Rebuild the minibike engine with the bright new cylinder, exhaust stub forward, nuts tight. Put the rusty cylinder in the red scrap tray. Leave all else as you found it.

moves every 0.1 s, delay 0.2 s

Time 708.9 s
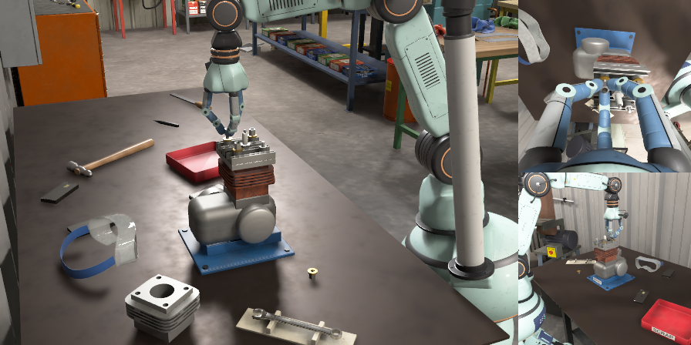C525 R480612554500600500600500492007t500489646i510506645m490506646e567544562

R500493500
R500492500t500514492i484489489
R500493500
R500495500
hold
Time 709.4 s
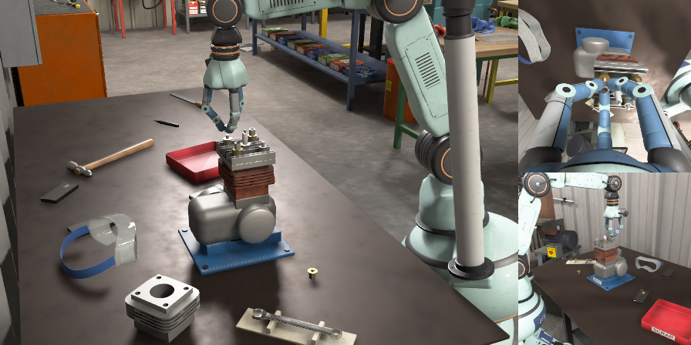C525 R480609554500600500600500492007t500489646i510506645m490506646e567543562

hold
hold
R500495500500503500500
R502489501500508500500
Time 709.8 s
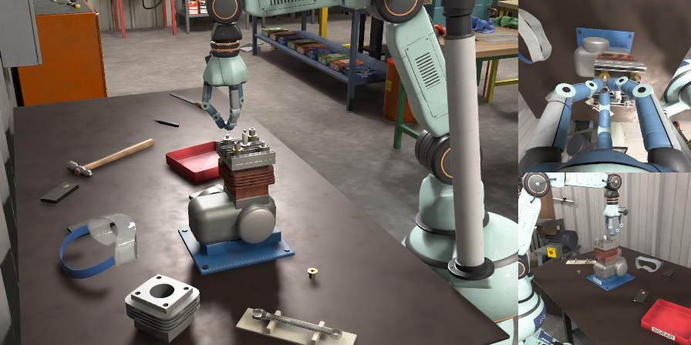C525 R480608554500600500600500492007t500489646i510506645m490506646e567543562

R509489506500516500500
R518492513500525500500
R529497521500534500500
R537501526500540500500
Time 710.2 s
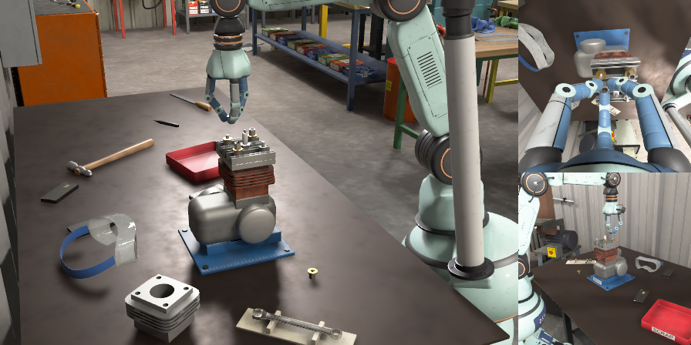C525 R484604557500600500595501469007t500489646i510506645m490506646e571542563

R542504529500544500500
R543506530500545500500
R543510530500548499500
R540516528500550499500
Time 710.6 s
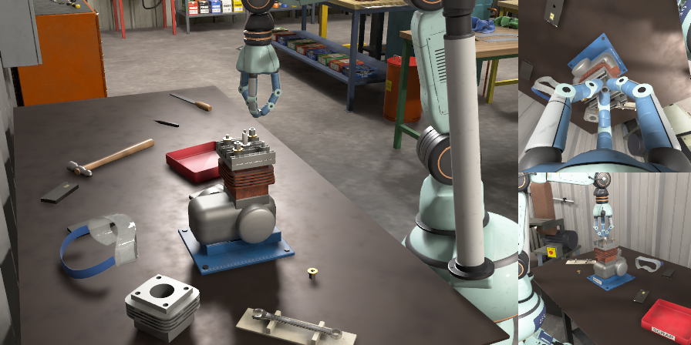C525 R499605567499600500564501423007t500489646i510506645m490506646e584538565

R531528522501550499500
R521540515501550499500
R514548510500549499500
R511551508500547500500
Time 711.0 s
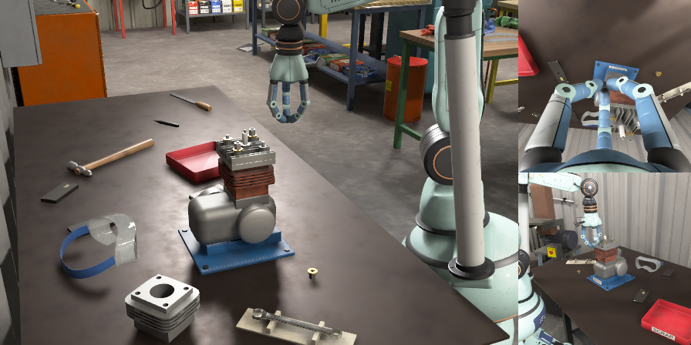C525 R516618578499600501485500401007t500489646i510506645m490506646e600536564

R510551507500545500500
R511553507500547500500
R510551507501546500500
R510551507500546500500
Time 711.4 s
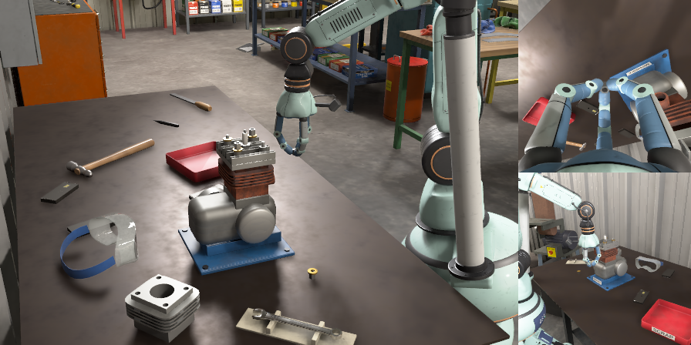C525 R521640582499600500425499434007t500489646i510506645m490506646e595536564

R510549507500545500500
R509546507500542500500
R507541505500536500500
R504532503501529500500
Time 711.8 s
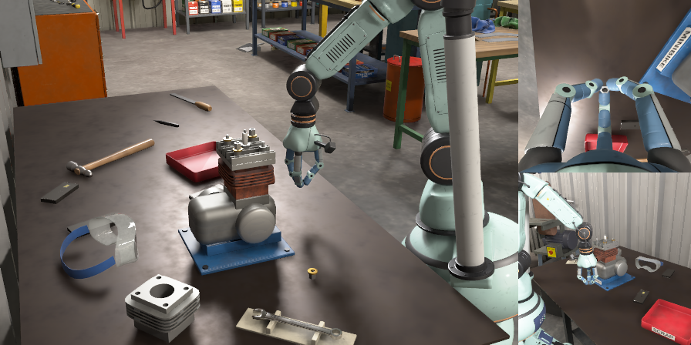C525 R525660584500600500401500488007t500489646i510506645m490506646e587537566

R502523501501521500500
R501514500500513501500
R500506500500506501500
R500502500500502500500
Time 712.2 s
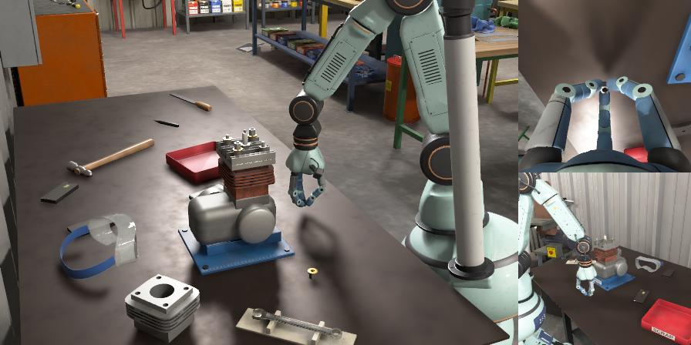C525 R526672585500600501404500527007t500489646i510506645m490506646e577540569

hold
hold
R500502500
R500505500
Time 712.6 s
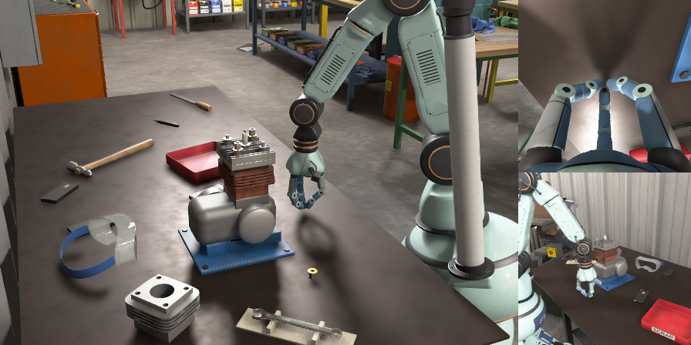C525 R526673585499600501405499530007t500489646i510506645m490506646e576541570

R500505500t499515491i483489488m517489488
R500504500
hold
Rt499516491i482488488m519489487
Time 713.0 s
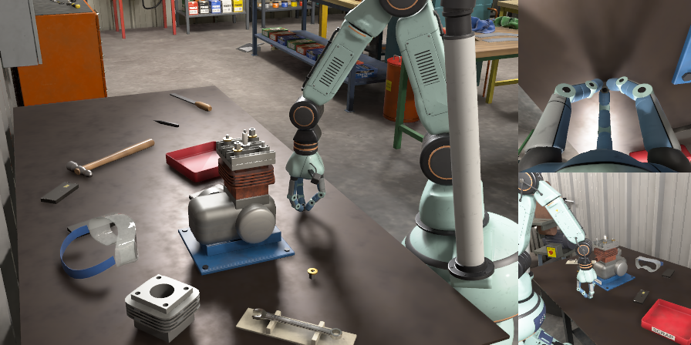C525 R526675585499600501405499530007t500489646i510506645m490505645e574541570

hold
Rt499517490i481488486m520488486
Rt500513493i486491490m515491490
Rt500504498i495497497m505497497
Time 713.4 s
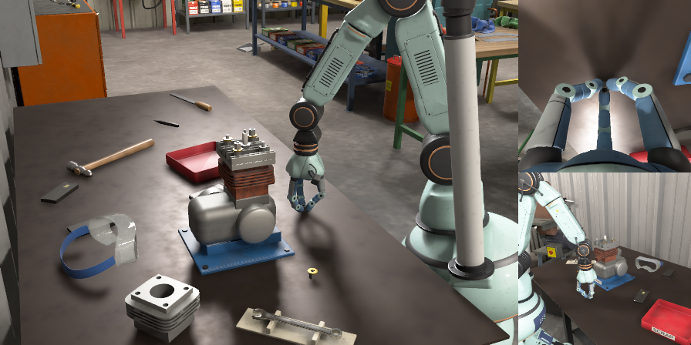C525 R526676585499600501405499530007t500489646i510506645m490505645e574541570

Rt500499500i501500500m499500500
Rt500497500i503501500m497501500
Rt500495500i504502500m496502500
Rt500493500i506503500m494504500
Ri505503501
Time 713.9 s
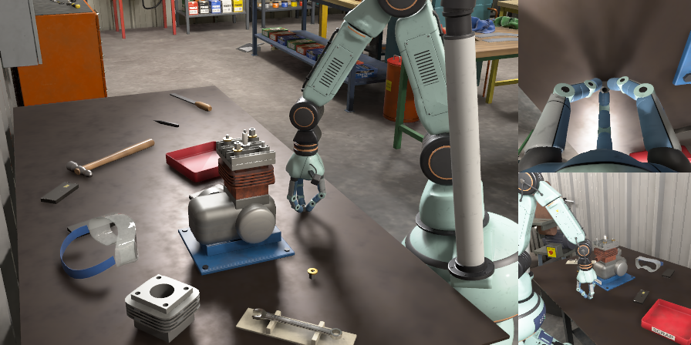C525 R526676585499600501405499530012t500486646i512507646m487506646e574541570

Ri503502501
Rm499501501
hold
hold
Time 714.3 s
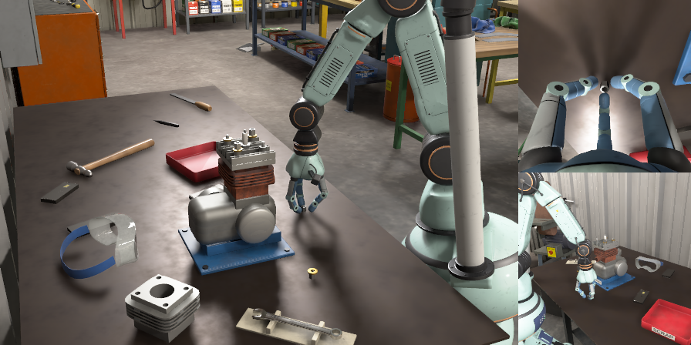C525 R526676585499600501405499530024t500480646i517510646m482510646e574541570

R500494500t500498500i502501500m498501500
R500485499
R497474498500498500500
R494464496500495500500
R492454494500494500500
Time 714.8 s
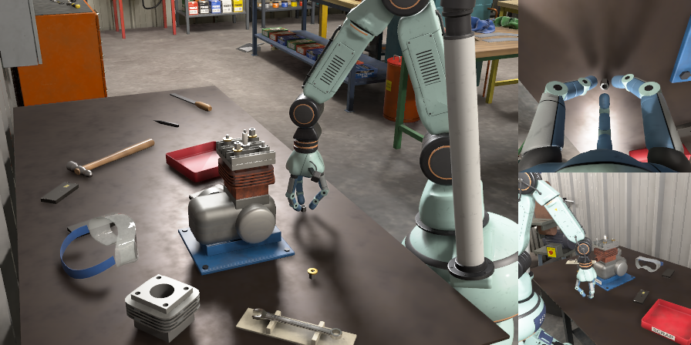C525 R526673585499600501405499530027t500479646i518510646m481511647e577540569

R491449493500493500500
R490447493500492500500
R489445493500492499500
R489445493499493499500
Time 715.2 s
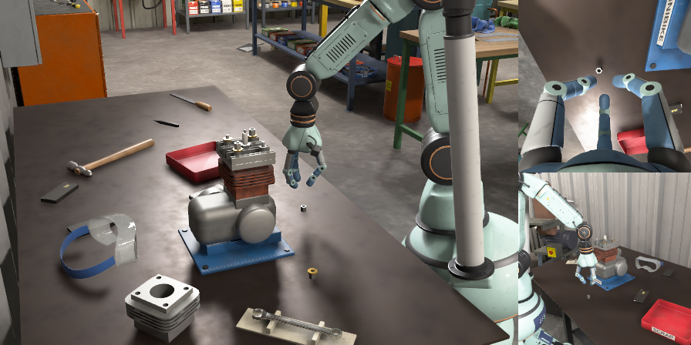C525 R523651583499600501402498520029t500478646i519511646m480511647e593536565

R489447493499493500500
R489448493500492500500
R486448491500492500500
R478454485500491499500
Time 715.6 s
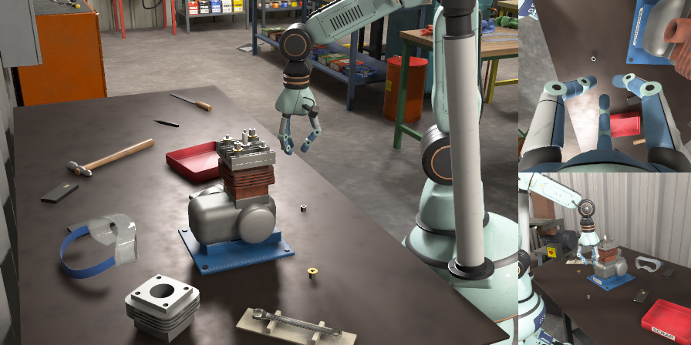C525 R519630580499600501401499511029t500478646i519511646m480511647e599536563

R470460479500491499500
R462474475500492500500
R457485471499492500500
R454491469499492500500
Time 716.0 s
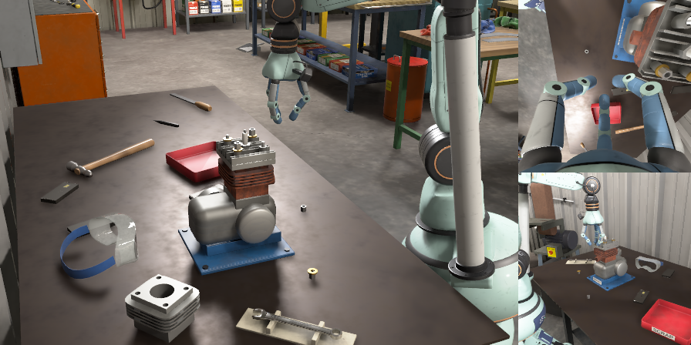C525 R508607572499600501400499496029t500478646i519511646m480511647e592536565

R454493468500492500500
R457498470500492500500
R464503475500493501500
R479511485499495501500
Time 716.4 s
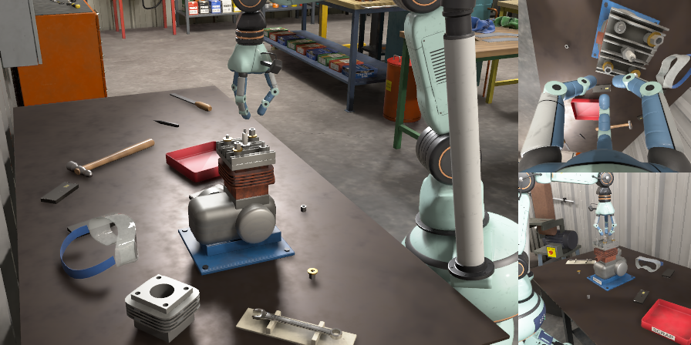C525 R491603561500600501401500486029t500478646i519511646m480511647e577540564

R493515495499496501500
R500510500
hold
R500501500
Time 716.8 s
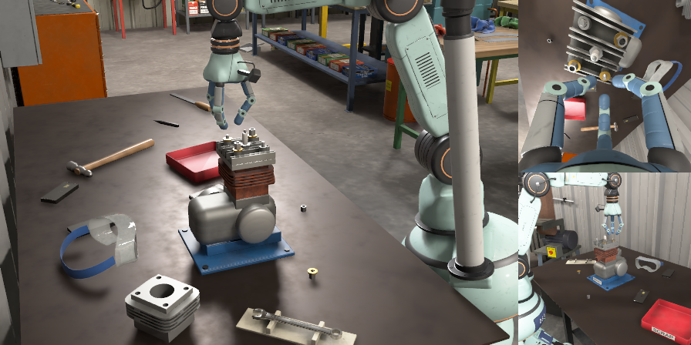C525 R480608554499600501403500477029t500478646i519511646m480511647e567543562

hold
hold
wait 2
R500505500
R499511500
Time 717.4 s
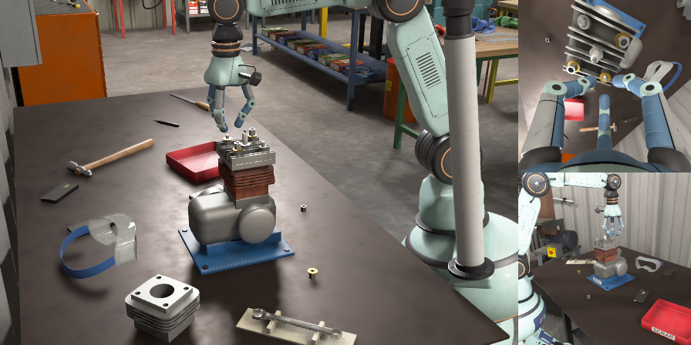C525 R480608554499600501403499477029t500478646i519511646m480511647e567543562

R499514500
R500515500
R500512500
R500509500
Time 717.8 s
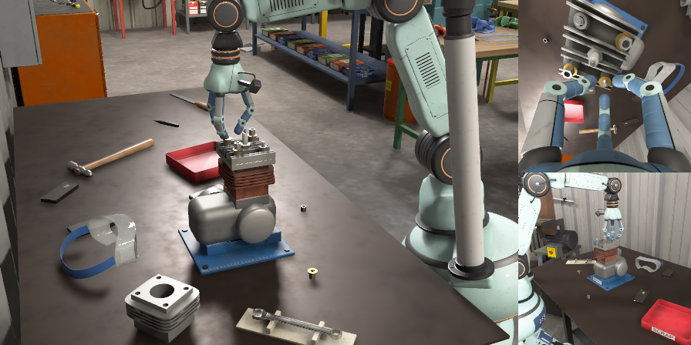C525 R480614554499600501403499477029t500478646i519511646m480511647e567543562

R500505500
hold
hold
Rt500504500i496498500m505498500
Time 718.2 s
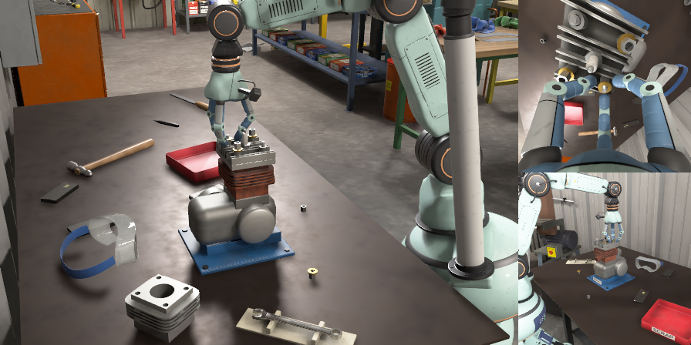C525 R480616554499600501403499477029t500478646i519511646m480511647e567544562

hold
Rm505498500
Rt500504501i496498500m505497500
Rt500504501i496498500m504497500
Rt500504500i496498500m502498500
